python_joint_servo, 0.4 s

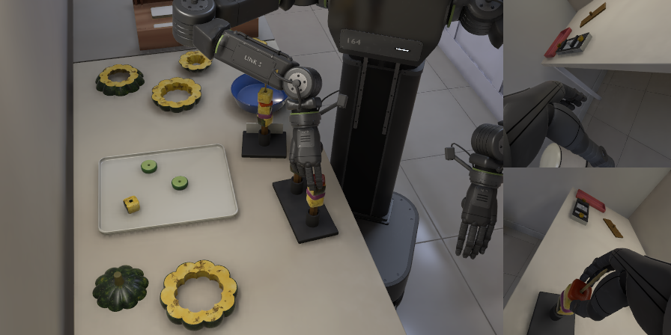R joints 92 41 -100 117 53 -60 80, 505 -55 953, -4 18 -98, 98 20 0, 28, tips 14 18 105, 19 58 105, 5 59 105, -8 36 47, -18 35 43. L joints 52 66 -65 119 42 -66 57, 502 260 886, 0 0 -100, -100 0 0, 81, tips 13 10 103, 18 -89 104, 3 -90 105, -11 -90 102, -24 -88 86. Torso joints 705. Base. Camera 1397 91 1850, -68 -22 -70, -31 95 0
right.servo_j([1.601, 0.722, -1.737, 2.051, 0.933, -1.051, 1.390])
right.gripper.move(0.028)
right.move_thumb(0.014, 0.018, 0.105)
right.move_index(0.019, 0.058, 0.105)
right.move_middle(0.005, 0.059, 0.105)
right.move_ring(-0.008, 0.036, 0.047)
right.move_little(-0.018, 0.035, 0.043)
left.servo_j([0.902, 1.144, -1.128, 2.079, 0.725, -1.154, 1.002])
left.gripper.move(0.081)
left.move_thumb(0.013, 0.010, 0.103)
left.move_index(0.018, -0.089, 0.104)
left.move_middle(0.003, -0.090, 0.105)
left.move_ring(-0.011, -0.090, 0.102)
left.move_little(-0.024, -0.088, 0.086)
torso.move(0.705)
base.move(0.000, 0.000, 0.000)

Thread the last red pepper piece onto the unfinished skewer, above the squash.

right.servo_j([1.616, 0.744, -1.730, 2.056, 0.961, -1.049, 1.364])
right.gripper.move(0.042)
right.move_thumb(0.013, 0.009, 0.104)
right.move_index(0.019, 0.069, 0.105)
right.move_middle(0.005, 0.069, 0.105)
right.move_ring(-0.008, 0.036, 0.049)
right.move_little(-0.018, 0.034, 0.045)
left.servo_j([0.902, 1.144, -1.128, 2.080, 0.724, -1.154, 1.003])
